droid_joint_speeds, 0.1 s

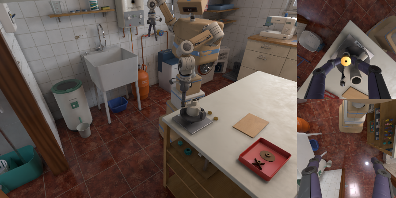R joints 147 0 -109 82 -84 58 75, 337 -83 387, 0 0 -100, 0 100 0, 126, tips 0 -74 146, 0 74 147. L joints -59 136 29 61 -66 36 155, 430 549 156, 0 0 -100, -61 -79 0, 20, tips 0 17 146, 0 -20 146. Torso joints 517. Base. Camera 898 1208 702, -30 -78 -55, -92 39 -5

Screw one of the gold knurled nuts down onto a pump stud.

[0.00, 0.00, 0.00, 0.00, 0.00, 0.00, 0.00, 0.00, 0.000, 0.000, 0.000, 0.000, 0.000, 0.000, -0.04, -0.01, 0.01, 0.00, 0.03, -0.02, 0.01, 0.96, 0.000, 0.000, 0.000, 0.000, 0.000, 0.000, 0.000, 0.000, 0.000, 0.00]
